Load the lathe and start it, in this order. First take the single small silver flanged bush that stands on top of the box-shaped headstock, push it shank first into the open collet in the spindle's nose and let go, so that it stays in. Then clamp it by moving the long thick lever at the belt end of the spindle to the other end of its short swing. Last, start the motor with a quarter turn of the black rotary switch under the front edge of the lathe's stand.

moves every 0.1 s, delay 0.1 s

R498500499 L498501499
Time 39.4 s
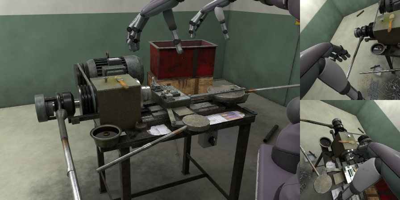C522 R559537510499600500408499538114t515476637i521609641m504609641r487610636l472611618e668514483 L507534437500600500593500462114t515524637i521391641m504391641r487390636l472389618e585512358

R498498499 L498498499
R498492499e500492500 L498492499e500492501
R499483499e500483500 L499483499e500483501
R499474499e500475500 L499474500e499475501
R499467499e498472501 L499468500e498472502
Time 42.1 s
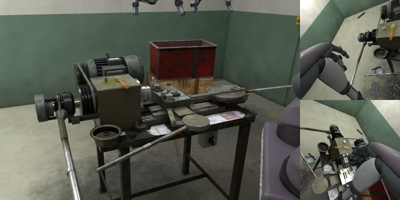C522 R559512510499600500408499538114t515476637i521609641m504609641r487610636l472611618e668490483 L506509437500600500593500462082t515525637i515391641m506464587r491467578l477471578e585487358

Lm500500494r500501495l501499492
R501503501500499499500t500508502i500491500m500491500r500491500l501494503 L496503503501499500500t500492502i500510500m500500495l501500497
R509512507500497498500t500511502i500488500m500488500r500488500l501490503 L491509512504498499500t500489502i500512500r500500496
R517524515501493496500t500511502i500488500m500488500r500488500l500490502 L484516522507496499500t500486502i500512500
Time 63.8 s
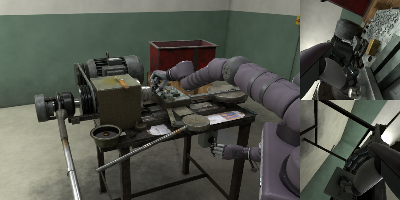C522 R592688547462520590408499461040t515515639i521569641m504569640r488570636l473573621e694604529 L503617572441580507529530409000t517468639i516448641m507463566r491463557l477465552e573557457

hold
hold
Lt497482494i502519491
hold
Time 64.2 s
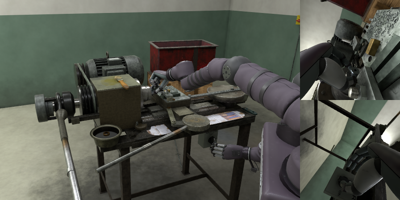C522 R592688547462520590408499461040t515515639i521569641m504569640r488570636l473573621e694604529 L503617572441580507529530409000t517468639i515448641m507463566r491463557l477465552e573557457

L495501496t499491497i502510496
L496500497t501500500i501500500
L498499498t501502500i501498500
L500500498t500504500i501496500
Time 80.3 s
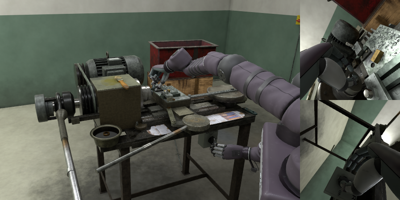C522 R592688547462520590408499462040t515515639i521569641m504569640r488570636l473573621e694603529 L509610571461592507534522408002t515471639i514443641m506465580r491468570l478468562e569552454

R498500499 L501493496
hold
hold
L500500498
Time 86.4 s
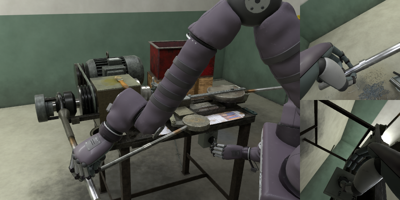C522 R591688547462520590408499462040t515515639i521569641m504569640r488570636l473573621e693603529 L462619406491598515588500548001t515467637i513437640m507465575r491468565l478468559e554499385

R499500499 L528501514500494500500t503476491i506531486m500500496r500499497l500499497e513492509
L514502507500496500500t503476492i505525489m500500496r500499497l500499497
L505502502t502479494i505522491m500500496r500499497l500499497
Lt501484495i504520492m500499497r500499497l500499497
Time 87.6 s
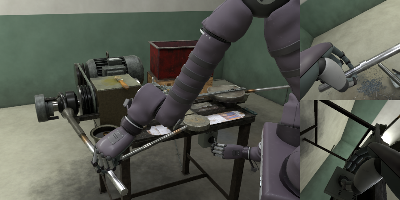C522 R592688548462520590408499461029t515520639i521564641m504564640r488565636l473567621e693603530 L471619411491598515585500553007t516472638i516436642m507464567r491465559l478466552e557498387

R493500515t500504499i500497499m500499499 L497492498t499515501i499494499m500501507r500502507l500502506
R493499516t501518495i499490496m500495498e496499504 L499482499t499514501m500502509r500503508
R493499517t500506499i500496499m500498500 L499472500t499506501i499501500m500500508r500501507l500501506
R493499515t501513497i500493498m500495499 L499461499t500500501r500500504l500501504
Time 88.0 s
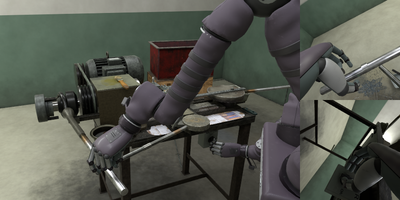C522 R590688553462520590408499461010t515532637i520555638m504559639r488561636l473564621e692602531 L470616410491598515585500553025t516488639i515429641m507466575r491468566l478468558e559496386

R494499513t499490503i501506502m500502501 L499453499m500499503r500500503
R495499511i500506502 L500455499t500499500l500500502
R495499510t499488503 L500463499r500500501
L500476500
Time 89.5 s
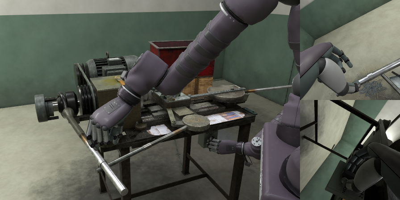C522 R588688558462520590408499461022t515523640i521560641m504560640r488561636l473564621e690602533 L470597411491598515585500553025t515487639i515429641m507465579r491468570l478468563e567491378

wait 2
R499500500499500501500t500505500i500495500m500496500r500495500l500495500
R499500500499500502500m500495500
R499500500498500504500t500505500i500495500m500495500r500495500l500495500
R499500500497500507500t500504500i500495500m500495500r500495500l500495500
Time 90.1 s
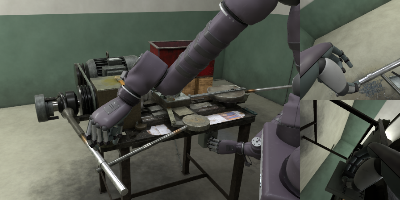C522 R587688558462521590408497461013t515528639i521556641m504555640r488557636l473559621e690602532 L470597411491598515585500553025t515487639i515429641m507465579r491468570l478468563e567491378

R499500500495501512500t500504500i500495500m500496500r500495500l500495500
R499500500493501518500t500499500i500495500m500501500r500495500l500495500
R499500500492501522500i500494500m500501500r500500499l500495500
R499500500491500524500t502517495i499493496m500496498r501496498l500496500
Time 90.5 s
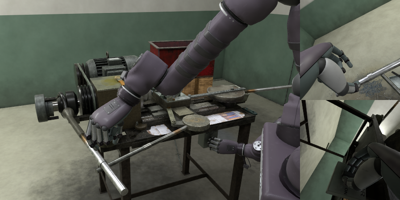C522 R587688558458520589410476463011t514526640i521549641m504554640r487556637l473552621e691606530 L470597410491598515585500553025t515487639i515429641m507465579r491468570l478468563e567491378

R500500500490500524500t504534487i499487492m500490496r501493497
R499499500490500525500t507546479i498482489m500488495r501491496
R499499500490500525500t507544479
R499499500490500525500t506542480i497480489m501487494r501491496l500499500
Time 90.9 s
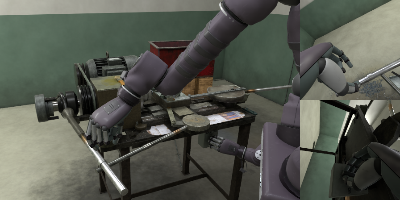C522 R586687558453518587419452466006t515531639i522551640m504553640r487555636l473550621e690613526 L470597411491598515585500553025t515487639i515429641m507465579r491468570l478468563e567491378

R499499500490500525500i496478489
R499500500490500525500i497477488
R500500500490501525500e491526486
R499500500490501524500
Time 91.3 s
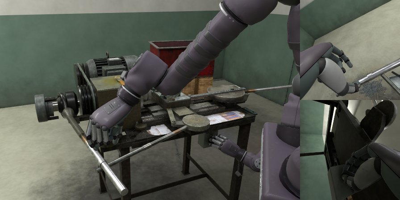C522 R586687557448514584436429472006t516531639i523551640m504553640r487554636l473550621e687620523 L470597411491598515585500553025t515487639i515429641m507465579r491468570l478468563e567491378

R500500500490501524500
R500500500490501524500
R500500500490501524500
R500500500490501524500
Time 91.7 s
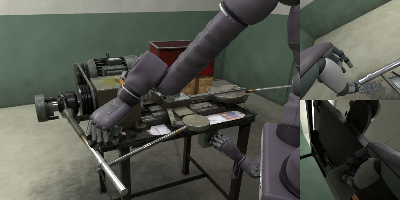C522 R585686557445509583457412482006t516532639i523551640m504553640r487554636l473550621e683628519 L470597411491598515585500553025t515487639i515429641m507465579r491468570l478468563e567491378

R500500500490501524500
R500500500490501524500
R500500500490501524500
R500501500491501522500
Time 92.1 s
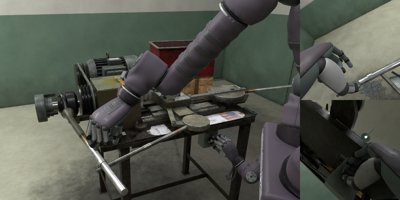C522 R585685557443503582482402492006t517532639i523552640m504552640r488553636l473550621e678635515 L470597411491598515585500553025t515487639i515429641m507465579r491468570l478468563e567491378

R500501500492501518500
R500502500494500513500t501539481i495474487r501496498
hold
hold
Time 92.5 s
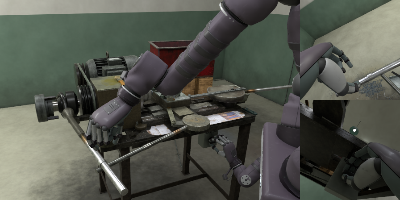C522 R585685557443499582500400499006t517532639i522552641m504553640r488553635l473550621e675639513 L470597411491598515585500553025t515487639i515429641m507465579r491468570l478468563e567491378

R500502500499501501500
L499500500
hold
hold
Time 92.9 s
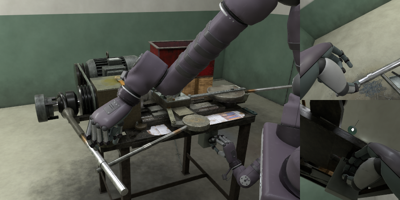C522 R585685557443499582501400499006t517532639i522552641m504553640r488553635l473550621e674639513 L470597411491598515585500553025t515487639i515429641m507465579r491468570l478468563e567491378

R500502500499501498500t500525491i497484493m500492497r500497499
R500502499t500504499i499497499m500499500r500499500e503500497
R501502498500500498500t500498500i500502500m500502500r500502500l500502500e504500496
R502502496500500498500t500496500i501503500m500504500r500504500l500504500 L499501499
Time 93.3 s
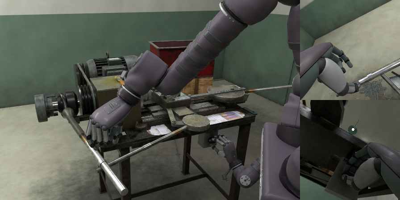C522 R585685557443499582500400499009t517531639i522554641m504554641r488554636l473550621e675639512 L470597411491598515585500553025t515487639i515429641m507465579r491468570l478468563e567491378

R504501490t500492499i500507499m500507499r500506499l500512500
R506501482t499488500i500511499m500513499r500512500l500516500
R510500472t499491500i499510499m500510500r500508500
R513500465t499496501i499504500m500503501
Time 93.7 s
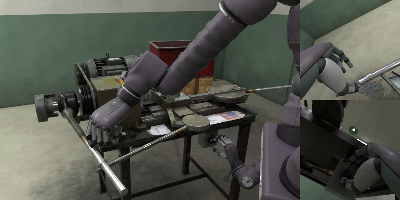C522 R588685551443500582499400499033t516519639i522566640m504567640r488566636l473567621e677639510 L470597411491598515585500553025t515487639i515429641m507465579r491468570l478468563e567491378

R513499464
R512500468
R508500478i500499500
R504500488t499500500
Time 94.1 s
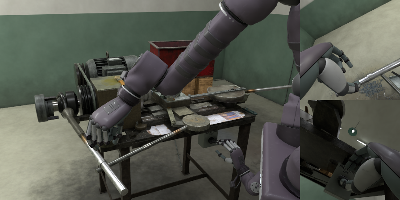C522 R592686542443500582499400500031t516519640i521565640m504565641r488566636l473568621e681639507 L470597411491598515585500553025t515487639i515429641m507465579r491468570l478468563e567491378

hold
hold
hold
hold
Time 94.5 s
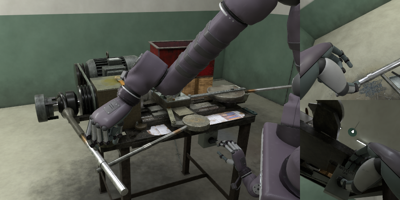C522 R592685541443500582499400499031t515519640i521565640m504565641r488566636l473568621e681639507 L470597411491598515585500553025t515487639i515429641m507465579r491468570l478468563e567491378

hold
hold
hold
hold
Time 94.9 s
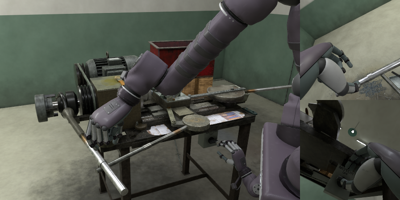C522 R592685541443500582499400499031t515519640i521565640m504565641r488566636l473568621e681639507 L470597411491598515585500553025t515487639i515429641m507465579r491468570l478468563e567491378

hold
hold
hold
hold
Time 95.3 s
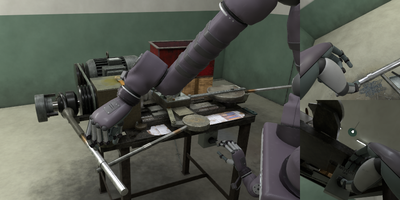C522 R592685541443500582499400499031t515519640i521565640m504565641r488566636l473568621e681639507 L470597411491598515585500553025t515487639i515429641m507465579r491468570l478468563e567491378

hold
hold
hold
hold
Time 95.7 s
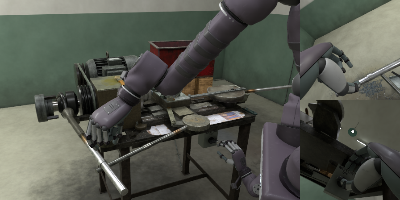C522 R592685541443500582499400499031t515519640i521565640m504565641r488566636l473568621e681639507 L470597411491598515585500553025t515487639i515429641m507465579r491468570l478468563e567491378

hold
hold
hold
hold
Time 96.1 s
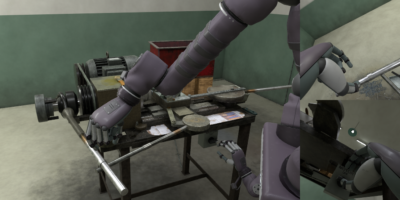C522 R592685541443500582499400499031t515519640i521565640m504565641r488566636l473568621e681639507 L470597411491598515585500553025t515487639i515429641m507465579r491468570l478468563e567491378

hold
hold
hold
hold
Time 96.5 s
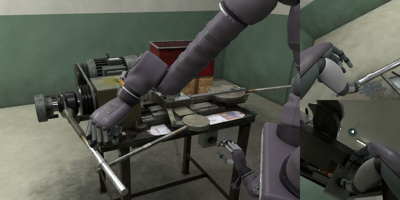C522 R592685541443500582499400499031t515519640i521565640m504565641r488566636l473568621e681639507 L470597411491598515585500553025t515487639i515429641m507465579r491468570l478468563e567491378

hold
hold
hold
hold
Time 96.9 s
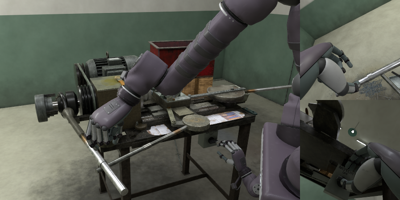C522 R592685541443500582499400499031t515519640i521565640m504565641r488566636l473568621e681639507 L470597411491598515585500553025t515487639i515429641m507465579r491468570l478468563e567491378

done
